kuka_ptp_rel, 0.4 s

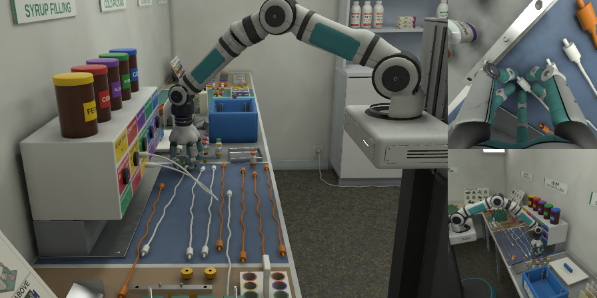R joints 22 59 74 -3 47 -103, 659 -252 818, -1 -4 -100, 13 99 -4, 35, tips 0 -26 146, 21 -6 146, 16 21 146, -15 20 146, -22 -6 146. Torso joints 697. Base. Camera 496 1192 1375, 2 -94 -33, -100 -2 -2

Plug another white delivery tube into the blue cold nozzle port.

PTP_REL {A1 0.06, A2 -3.69, A3 1.29, A4 0.11, A5 2.39, A6 -0.22}
GRIP(43.2)
SET_thumb({thumb_x 0.0, thumb_y 2.3, thumb_z 0.6})
SET_index({index_x -3.6, index_y 0.9, index_z 0.2})
SET_middle({middle_x -1.3, middle_y -1.3, middle_z 0.5})
SET_ring({ring_x 2.0, ring_y -2.0, ring_z 0.2})
SET_little({little_x 3.2, little_y 0.4, little_z 0.2})
